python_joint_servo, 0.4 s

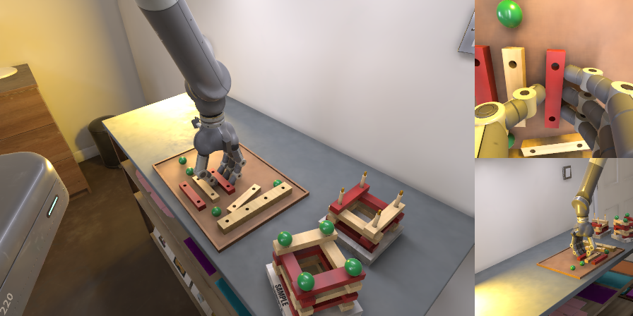R joints -55 51 -8 105 7 29 5, 404 396 30, 0 0 -100, 91 41 0, 19, tips 0 -22 177, 30 20 178, 0 20 178, -30 20 178. Torso joints 848. Base. Camera 366 -195 531, 12 79 -60, 98 -20 -6
arm.servo_j([-0.963, 0.891, -0.135, 1.827, 0.125, 0.512, 0.094])
arm.gripper.move(0.019)
arm.move_thumb(0.000, -0.022, 0.177)
arm.move_index(0.030, 0.020, 0.178)
arm.move_middle(0.000, 0.020, 0.178)
arm.move_ring(-0.030, 0.020, 0.178)
torso.move(0.848)
base.move(0.000, 0.000, 0.000)

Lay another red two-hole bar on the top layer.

arm.servo_j([-0.966, 0.881, -0.137, 1.832, 0.122, 0.517, 0.094])
arm.gripper.move(0.003)
arm.move_thumb(0.000, -0.009, 0.172)
arm.move_index(0.030, 0.014, 0.176)
arm.move_middle(0.000, 0.014, 0.176)
arm.move_ring(-0.030, 0.014, 0.176)
